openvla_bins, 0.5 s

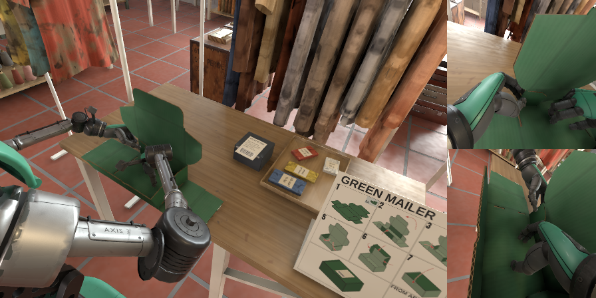R -254 96 916, -7 74 67, -44 -62 65, 51, tips 15 12 124, 23 78 125, 6 77 125, -10 41 64, -22 40 58. L -319 -9 988, 67 74 0, -55 50 -67, 0, tips 16 -45 120, 23 -58 124, 6 -58 123, -10 -41 57, -22 -41 52. Base. Camera 714, 7 -75 -66

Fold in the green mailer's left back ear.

128 128 128 128 128 128 130 128 128 128 128 128 128 128 128 128 128 128 128 128 128 128 130 126 130 129 125 127 2 127 127 127 128 129 128 128 129 128 127 127 127 128 128 128 128 128 128
